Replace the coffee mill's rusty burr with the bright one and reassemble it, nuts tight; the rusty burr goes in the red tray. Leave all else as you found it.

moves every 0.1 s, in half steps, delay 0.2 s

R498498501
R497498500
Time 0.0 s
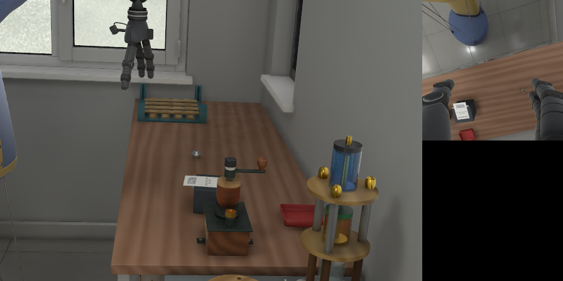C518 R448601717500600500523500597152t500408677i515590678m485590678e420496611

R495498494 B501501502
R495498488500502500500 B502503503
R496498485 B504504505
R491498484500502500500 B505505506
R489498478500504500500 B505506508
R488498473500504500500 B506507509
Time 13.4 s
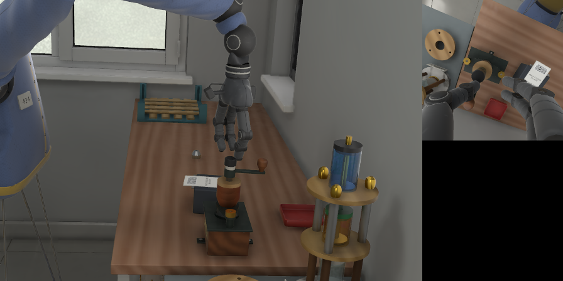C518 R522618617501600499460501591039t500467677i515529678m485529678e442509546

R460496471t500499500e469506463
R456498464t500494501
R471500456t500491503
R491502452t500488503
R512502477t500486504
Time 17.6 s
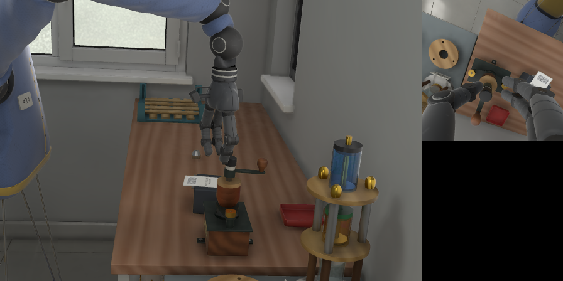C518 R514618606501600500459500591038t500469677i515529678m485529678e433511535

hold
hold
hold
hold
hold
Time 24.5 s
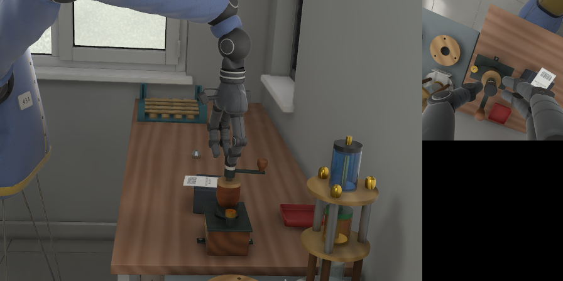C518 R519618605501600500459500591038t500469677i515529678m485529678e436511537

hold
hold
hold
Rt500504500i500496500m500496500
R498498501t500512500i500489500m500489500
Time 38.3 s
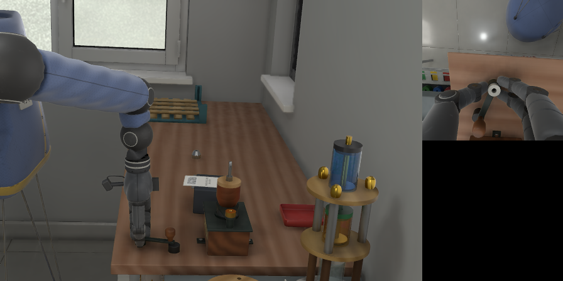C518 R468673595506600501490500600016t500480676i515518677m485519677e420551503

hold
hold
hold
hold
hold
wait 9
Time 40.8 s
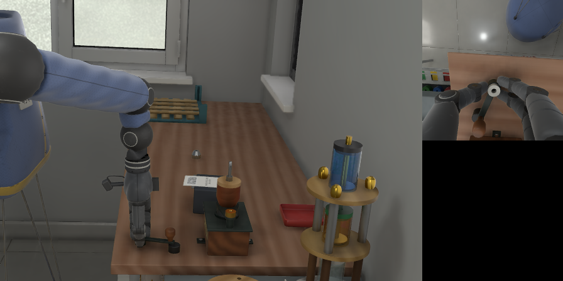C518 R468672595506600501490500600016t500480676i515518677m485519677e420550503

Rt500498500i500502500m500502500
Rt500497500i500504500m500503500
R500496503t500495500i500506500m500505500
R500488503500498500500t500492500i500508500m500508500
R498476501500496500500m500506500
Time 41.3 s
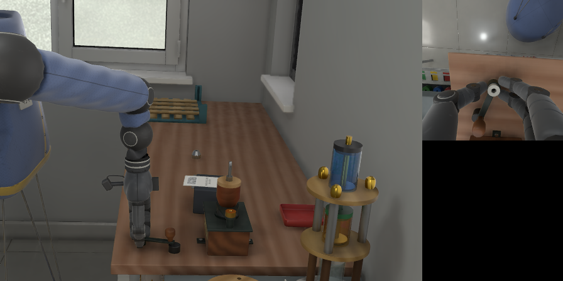C518 R468672595506600501490500600024t500476676i515522677m485523677e420550503

R498456501500490500500
R500440503499484498500i500502501
R510444499497480500500e484478500
R521458498497474503500m500501501e493478504
R535470494498470501500e497484505
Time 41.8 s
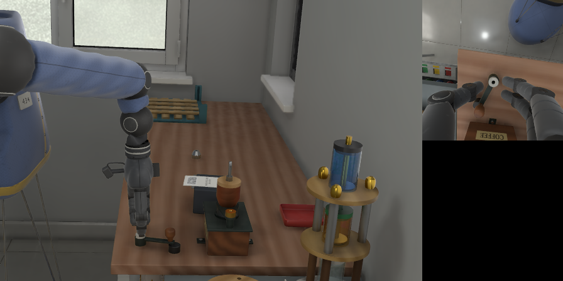C518 R469661594507600501479501598037t500470676i515529678m485529678e416546503

R542476491498468501500e504494505
R543478489498466501500e508494506
R545480491497464500500
R545478491497464500500
R545476491497466500500
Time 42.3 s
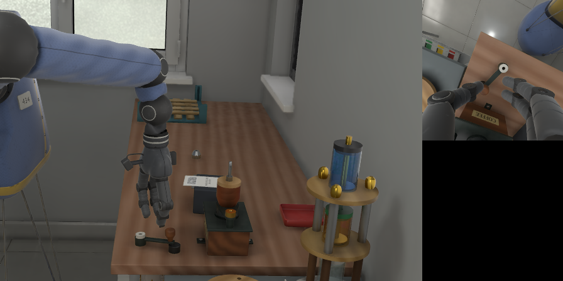C518 R481655592505600501449502586037t500470676i515529678m485530678e418541505

R546476490497466500500
R543478489498466501500e510488512
R543478489498466501500e510486512
R545476491499464498500e512488514
R545478491499464498500
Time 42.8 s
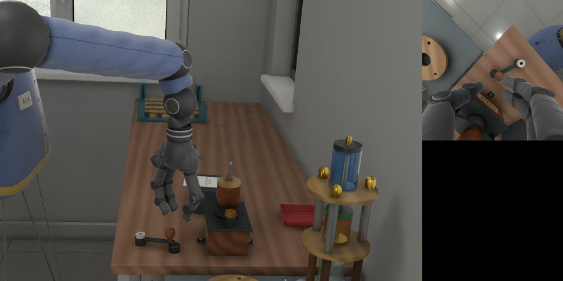C518 R494649588503600501423502564037t500470676i515529678m485530678e422537509

R543478489497466500500
R543478489498466501500
R545478491498466501500
R545478491499466498500e517484520
R543478492499464498500
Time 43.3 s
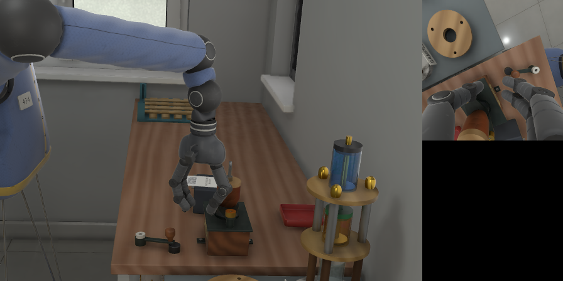C518 R507643585502600500406501534037t500470676i515529678m485530678e427534514

R542476491498466501500
R540480492498468501500
R532496494499470498500
R517510496499472498500
R506518498500478500500
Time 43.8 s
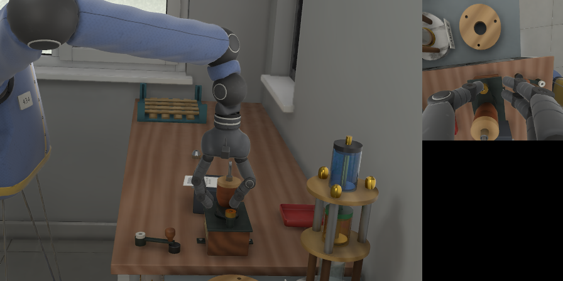C518 R518640583501600500400501503037t500470676i515529678m485530678e431530520

R501520502500486500500
R498518501
R497516503e504506499
R497510503e503504500
hold
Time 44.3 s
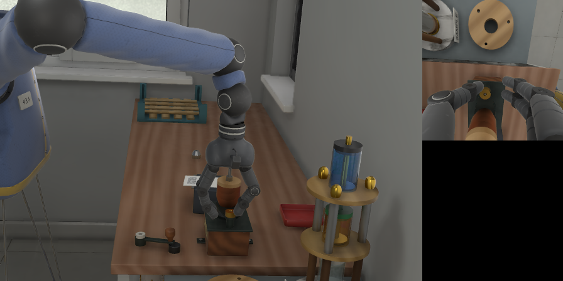C518 R519645582500600500400500491037t500470676i515529678m485530678e433531520

hold
hold
hold
R490496516
R485496531
R482496544
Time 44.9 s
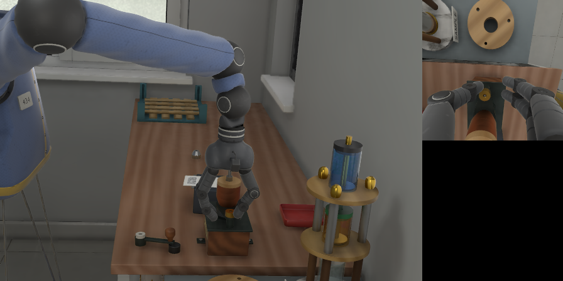C518 R518646583501600500400501491037t500470676i515529678m485530678e434531521

R476500552500498500500
R462506542
R457506523
R475504498t500506500e492504491
R502498477t500502500e495502494
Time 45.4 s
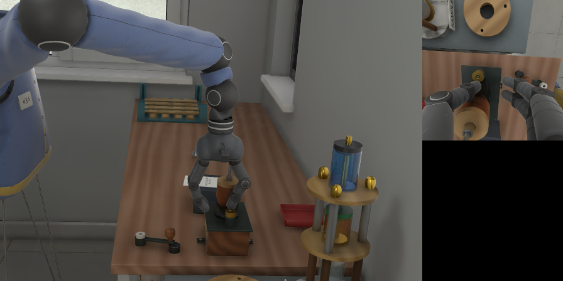C518 R511646593502600499400502491039t500468676i515529678m485530678e434531521

R513496463
R520496452t500495501
R535494460t500489503
R543498479t500486504
R526500506t500483505
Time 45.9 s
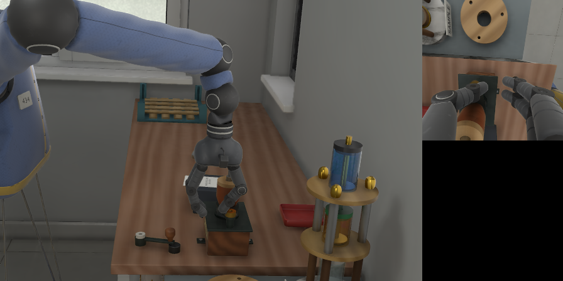C518 R515645583501600500400501490027t500480673i515529678m485530678e431532519

R499500530t500488503
R481494542t500498500e509492514
R475494548t500504499
R463496539t500511498
R457498523t500514498
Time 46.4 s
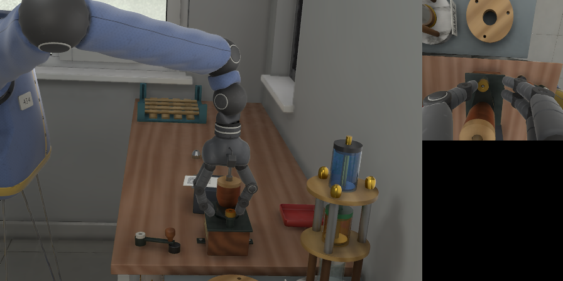C518 R516645590501600500400501491050t500457678i515529678m485530678e435530522

R473500496t500514498
R501498476t500507499
R515498461t500501500
R519498455t500495501
R531498463t500490503e504502502
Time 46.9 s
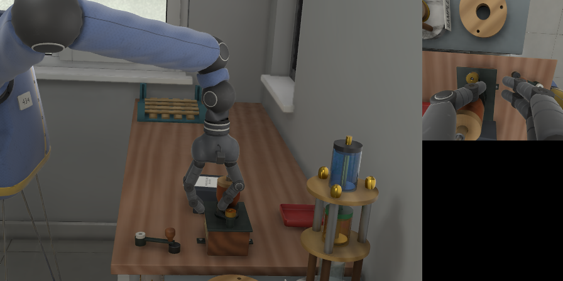C518 R512645588501600500400501490029t500478674i515529678m485530678e432532519

R540500479t500487504
R526500506t500483505
R498500528t500488503
R481496542t500497500
R476494549t500503499
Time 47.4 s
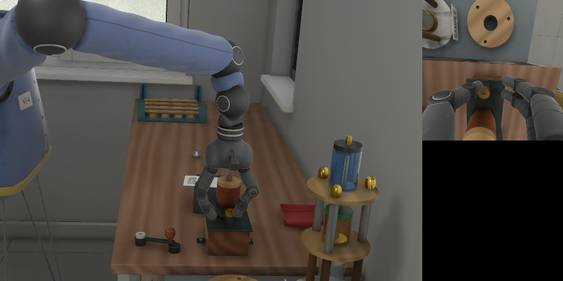C518 R518646585501600500400501491044t500463678i515529678m485530678e434531521

R462496542t500510498
R454500523t500513498e491500492
R473500496t500513498
R501498476
R515498461t500501500
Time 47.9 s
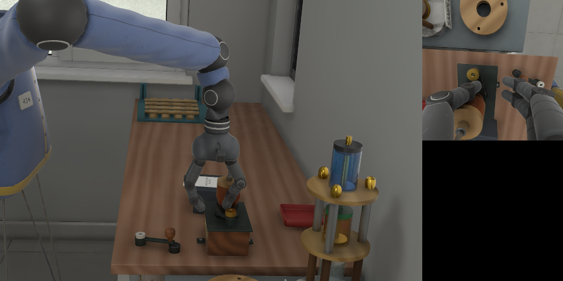C518 R511645592502600500400502491038t500469677i515529678m485530678e433530521

R519498455t500495501
R533498462t500489503
R542500478t500487504
R525500508t500483505
R497498531t500492502e512494514
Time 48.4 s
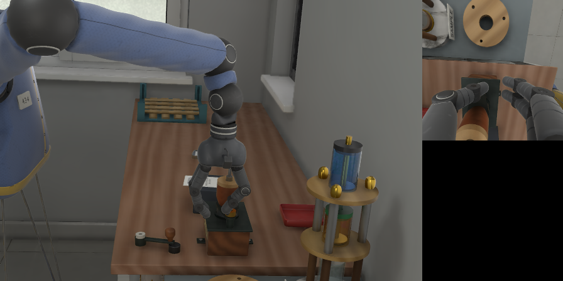C518 R517645582501600501400501491034t500473676i515529678m485530678e433532519

R481494542t500500499e509490514
R475494548t500505499
R461496541t500511498
R454500523t500514498
R473502496t500513498
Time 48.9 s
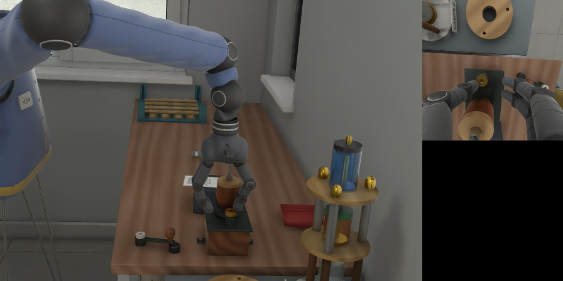C518 R514645592502600500400502491046t500461678i515529678m485530678e435530522

R501498476t500505499
R516496463t500499500
R519498455t500494502
R531498463t500489503e503504500
R543502479t500486504e519498516
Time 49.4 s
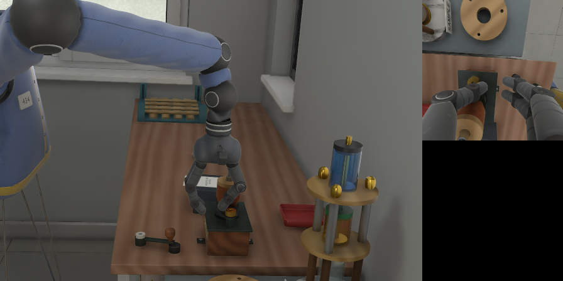C518 R513645585501600500400501490028t500479674i515529678m485530678e431532518

R541502505t500483505
R524500522t500490502
R507494518t500500499
Rt500504499
hold
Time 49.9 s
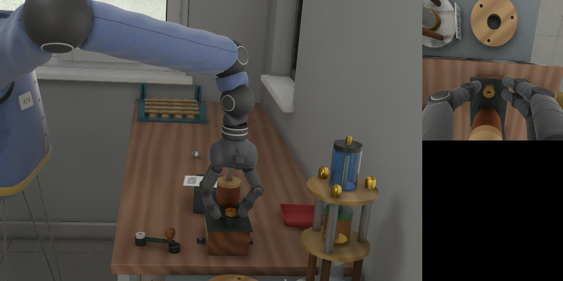C518 R521645585500600500400500491042t500465677i515529678m485530678e436531523

hold
hold
hold
R498496504
hold
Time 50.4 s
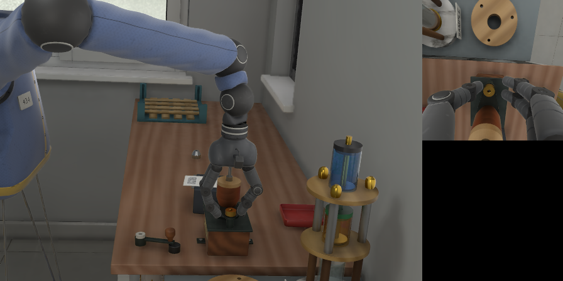C518 R521645585501600500400501491038t500469677i515529678m485530678e436531523

hold
hold
R504498507500500503500
R506500513
R509502516500500503500
R507500515498500504500
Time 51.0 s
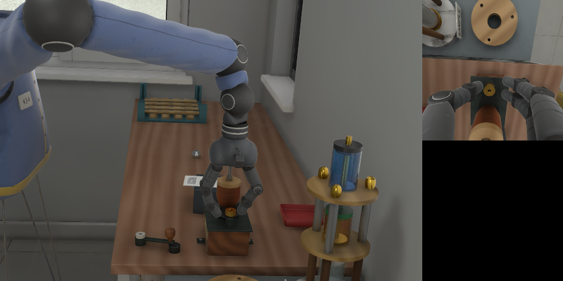C518 R522645586500600500400500491038t500469677i515529678m485530678e438531524

R503498510
hold
hold
hold
hold
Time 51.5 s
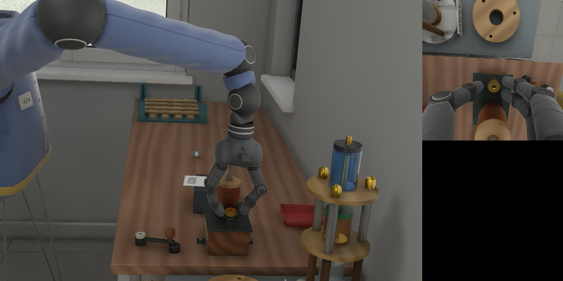C518 R523646588497600499400497491038t500469677i515529678m485530678e440530527

Rt500509500i500491500m500491500
Rt500512500i500488500m500487500
Rt500513500i500487500m500487500
Rt500502499i500498499m500498499
Rt500504498i500497498m500497498
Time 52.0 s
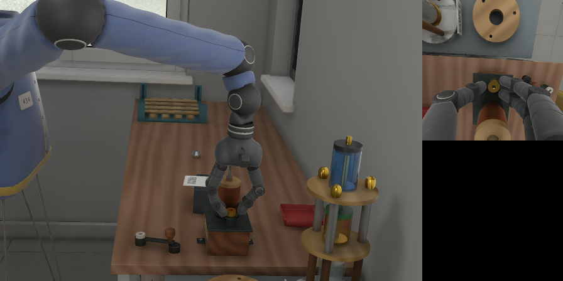C518 R523646588498600499400497491018t500479677i515519679m485519679e441530527

Rt500507497i500495498m500496498
Ri500494498m500494498
hold
Rt500506498
hold
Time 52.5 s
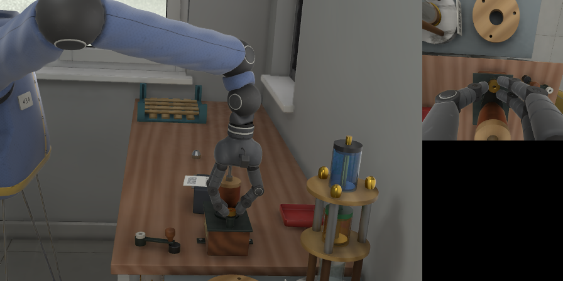C518 R523646588498600499400497491015t500480676i515518678m485518677e441530527

hold
R498488501
R498476501
R498456501
R500438503
R508430504e492468515
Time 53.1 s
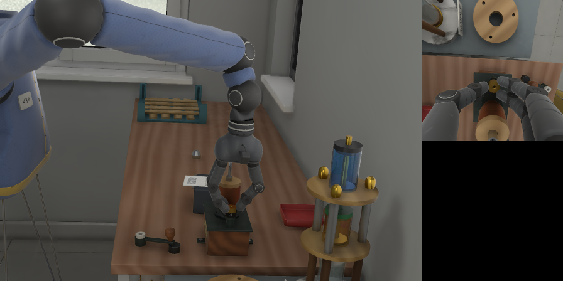C518 R523641588498600499400498491015t500481676i515518678m485518677e439528527

R518436506500500500500
R534462506
R548498504
R562530505
R569552510e558526540
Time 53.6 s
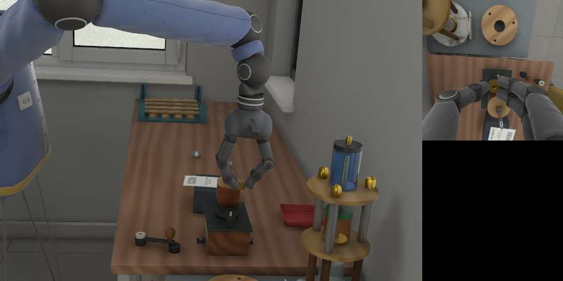C518 R531630589498600500400498491015t500481676i515518678m485518677e442523533

R565564518
R562564526
R558564537
R553566547
R548566556
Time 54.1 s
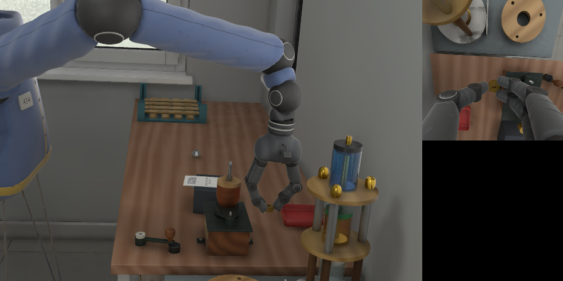C518 R551649596496600500400496491015t500481676i515518678m485518677e458532546

R545564559
R537564553e547542546
R526560541
R512546524
R502534509
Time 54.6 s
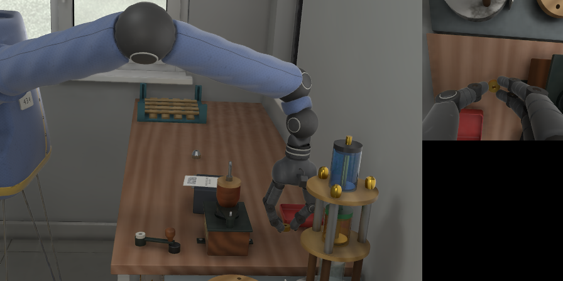C518 R561666608497600499400497491015t500481676i515518678m485518677e472543559

R498522501
R497516503e508530494
R497506503
hold
hold
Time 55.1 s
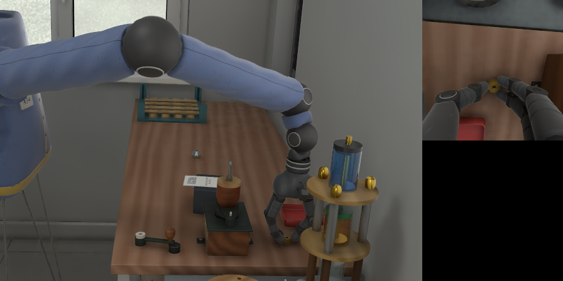C518 R562673609497600500400497491015t500481676i515518678m485518677e474548558

hold
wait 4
Rt500503499i500498499m500497499
R498494501t500500501i500499500m500499500
Rt500498500i500502500m500502500
Rt500497500i500503500m500503500
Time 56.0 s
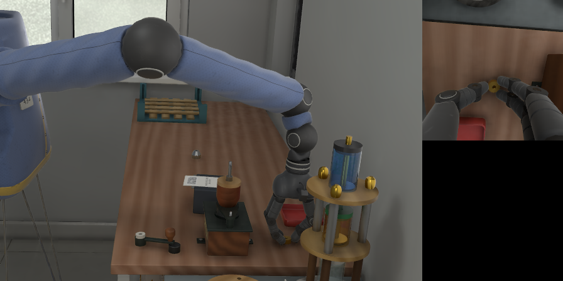C518 R562673609498600500400497491016t500480676i515519678m485518678e474548558

Rt500497499i500504500m500504500
Rt500492500i500508500m500508500
R498488501t500492500i500508500m500508500
R497478503m500507500
R492460506
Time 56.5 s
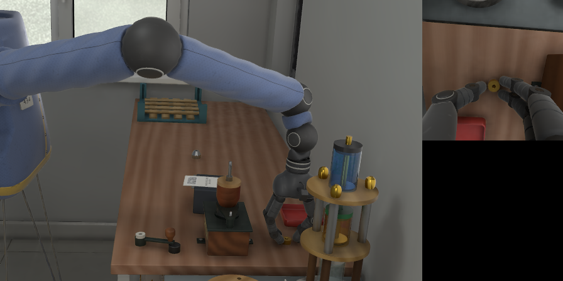C518 R562672609497600500400497491031t500472676i515526678m485525678e474548558

R488444513
R475438532
R459442551499500498500i500501500
R450442558
R445442559
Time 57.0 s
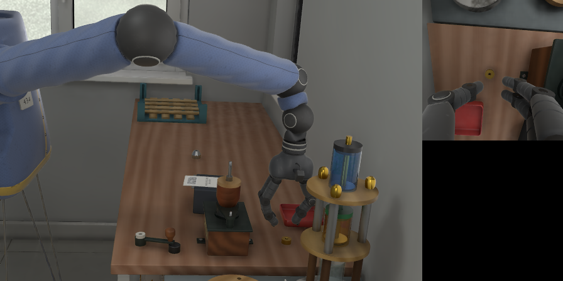C518 R556658615499600499400499491037t500469676i515529678m485529678e470540557

R442438552e482464500
R437436540501500502500e474462491
R432432521
R428432501501500502500
R426436481
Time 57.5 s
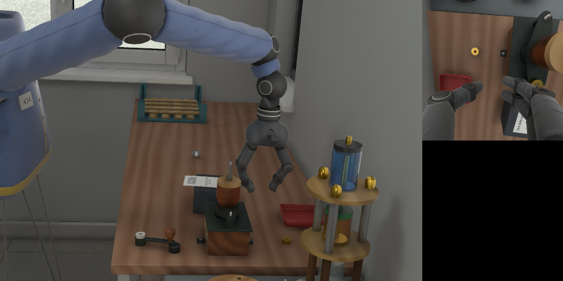C518 R539642627500600499400500491037t500469676i515530678m485529678e462529554

R427442470500500500500e446472449
R433458465e441458461
R441478464e447466466
R453512472e467498465
R466542482501500502500e490524469
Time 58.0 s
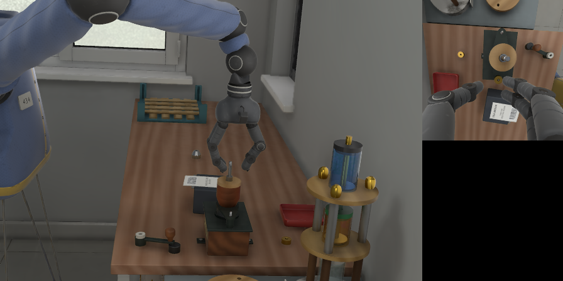C518 R521629619501600499400501491037t500469676i515530678m485529678e447519542

R481560490e508534478
R492562496500500500500
R496548501
R497528503
R497510503
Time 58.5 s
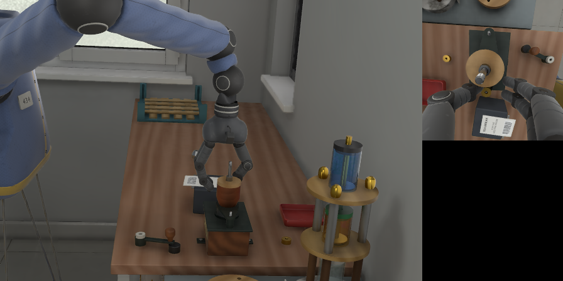C518 R516644616500600500400500491037t500469676i515530678m485529678e448526537

hold
hold
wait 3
R500498503
hold
hold
